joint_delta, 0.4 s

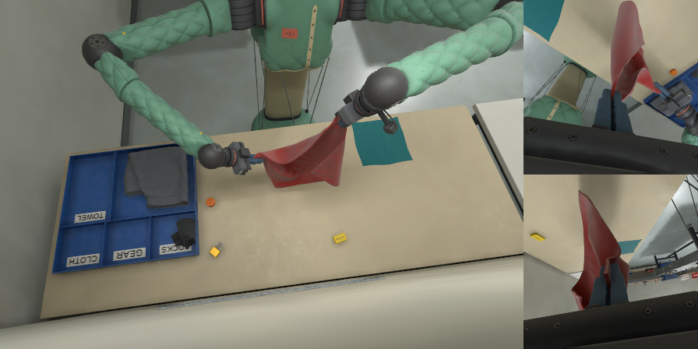R joints 112 61 -120 113 -35 54 -78, 669 -210 293, -17 74 -65, -97 -23 0, 3. L joints 121 33 -99 99 -48 92 -87, 688 43 550, -23 -15 -96, 47 -88 2, 3. Torso joints 718. Base. Camera 1112 -209 1237, -38 0 -93, 7 100 -2

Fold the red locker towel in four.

R559469468498428523577497 L492554470532511444603497 B500500500
